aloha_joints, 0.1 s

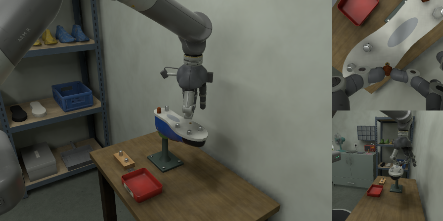R joints 7 38 7 81 -25 73 -59, 691 -19 247, 0 0 -100, 77 64 0, 8, tips 0 -17 159, 30 96 176, 0 15 161, -30 98 176. Torso joints 747. Camera 128 -649 644, 54 73 -41, 81 -59 0
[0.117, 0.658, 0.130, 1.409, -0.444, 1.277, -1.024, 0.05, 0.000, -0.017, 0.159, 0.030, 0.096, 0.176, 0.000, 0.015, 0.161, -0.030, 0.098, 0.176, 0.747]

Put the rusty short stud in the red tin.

[0.116, 0.658, 0.129, 1.404, -0.446, 1.285, -1.026, 0.00, 0.000, 0.002, 0.146, 0.030, 0.096, 0.176, 0.000, -0.015, 0.140, -0.030, 0.098, 0.176, 0.747]
